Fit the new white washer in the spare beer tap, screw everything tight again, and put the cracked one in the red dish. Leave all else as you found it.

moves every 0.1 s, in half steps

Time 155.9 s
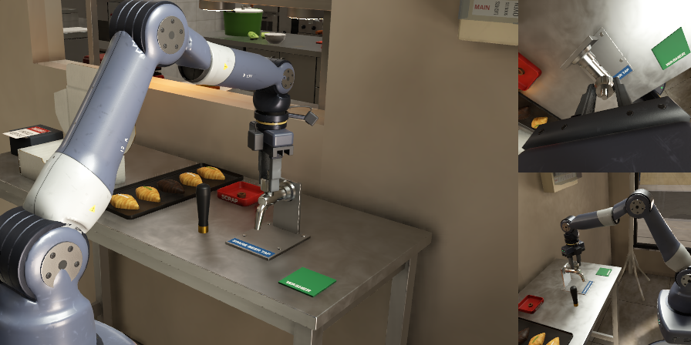C519 R509614552500600500538500407034e459528490

R501508497500604500500
R499508498500604500500
R499508498501604502500
R501508497501606502500
R501506497500606500500
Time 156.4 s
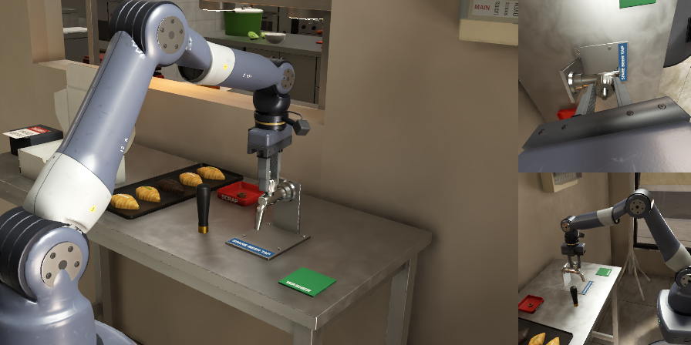C519 R509614552500600500444500417034e459528490

R501506497500604500500
R501506497501604502500
R501506497499604503500
R501506497499604503500
R499506498500606500500
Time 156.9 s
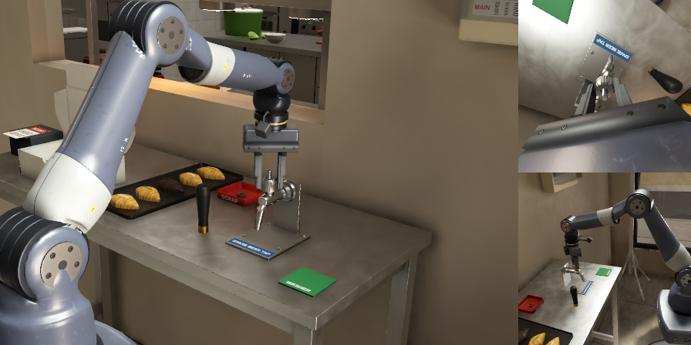C519 R509614552500600500400500500034e459528490

R499506498500604500500
R499504498501604502500
R501504497501604502500
R501504497501606502500
R499504498501604502500
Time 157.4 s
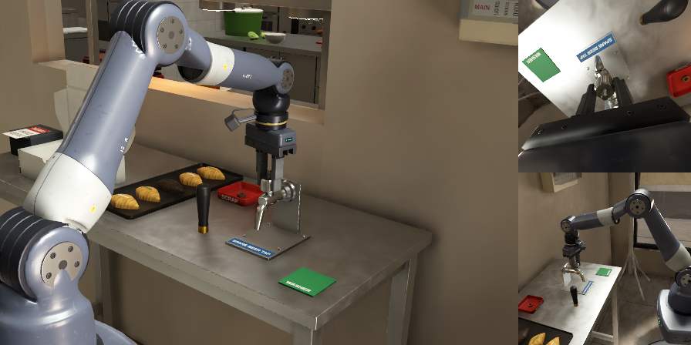C519 R509614552501600500444500583034e459528490

R499504498501606502500
R499504498501606502500
R499504498501604502500
R499502498501604502500
R499502498501604502500
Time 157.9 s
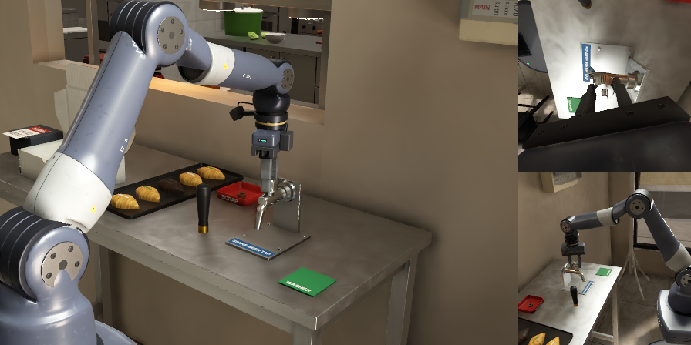C519 R509614552501600499538500593034e459528490

R499502498501604502500
R499502498501604502500
R499500498501604502500
R499500498501604502500
R499500498500604500500
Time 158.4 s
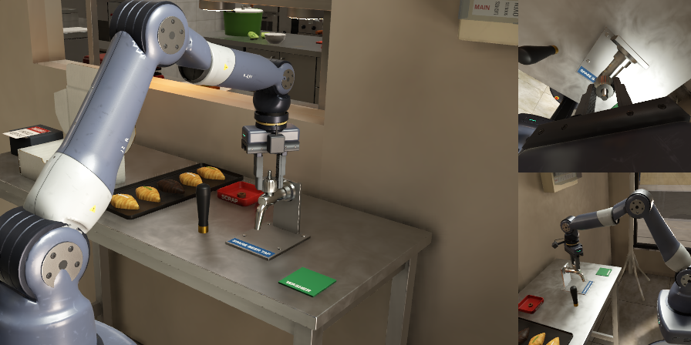C519 R509614552500600500598500520034e459528490

R499498498500604500500
R499498498501596502500
R499498498500560500500
R501498497501522502500
hold
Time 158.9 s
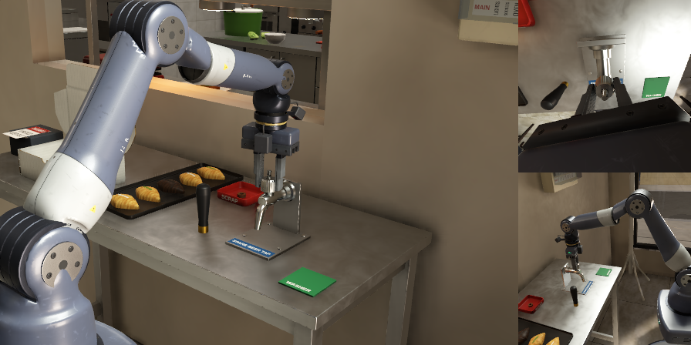C519 R509614552500600500590500456034e459528490

hold
R499498498500498500511
R499498498500488500500
R499498498500450500500
R501498497500412500500
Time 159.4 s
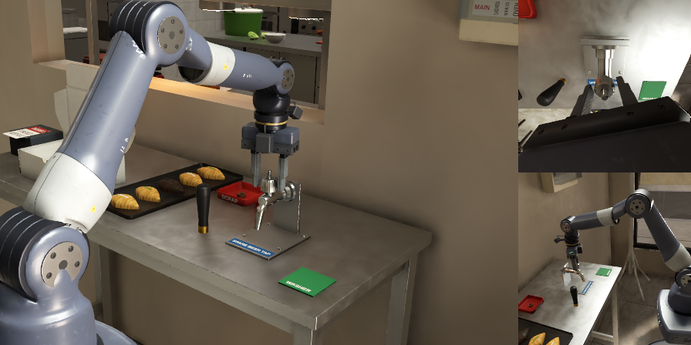C519 R509614552500600500596499472045e459528490

R499500498500396500500
R499500498501394502500
R499500498501392502500
R499498498502392499500
R499498498502392499500
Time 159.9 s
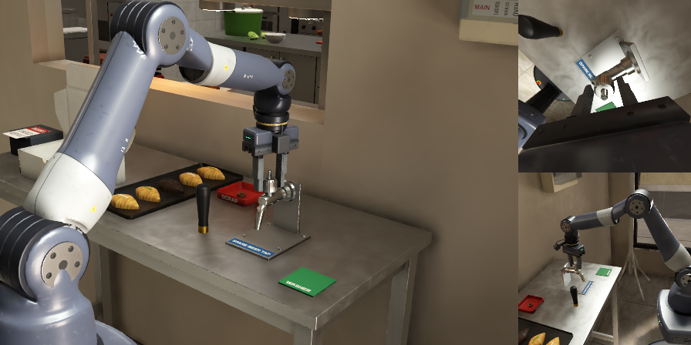C519 R509614552500600500575500566045e459528490

R499498498500392500500
R501500497500392500500
R499498498502392499500
R499498498502394499500
R499498498499392498500
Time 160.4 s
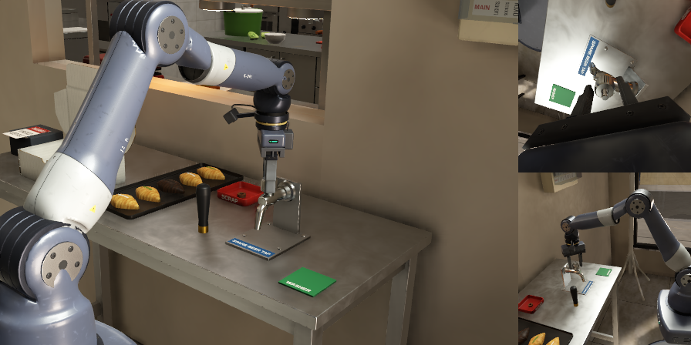C519 R509614552500600500482500598045e459528490

R501500497499392498500
R499500498500392500500
R499498498500392500500
R500498500500392500500
R499498498500390500500
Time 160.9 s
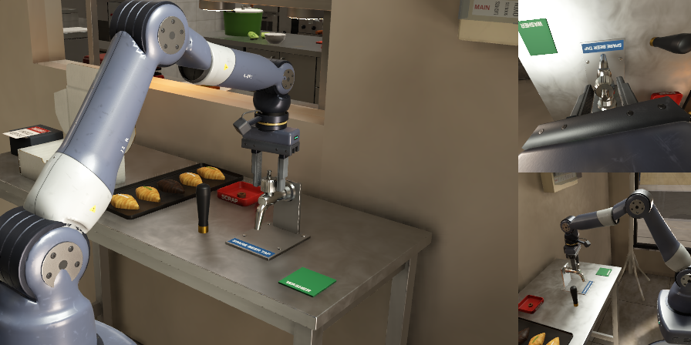C519 R509614552500600500407500536045e459528490

R499500498500390500500
R499498498502392499500
R499498498502392499500
R501498497500392500500
R501500497500392500500
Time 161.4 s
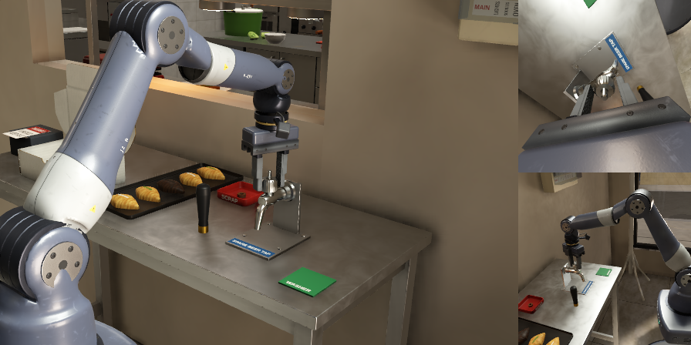C519 R509614552500600500421500439045e459528490

R499500498502392499500
R499498498502392499500
R499498498499392498500
R499498498499390498500
R499498498502390499500
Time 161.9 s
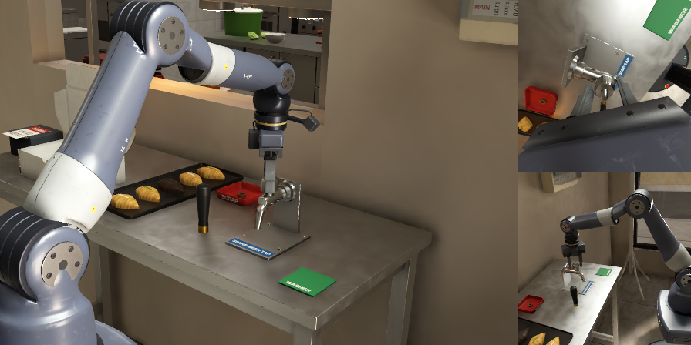C519 R509614552500600499512499401045e459528490

R501498497502398499460
R501500497500436500460
R499500498500476500460
R499500498500494500500
hold
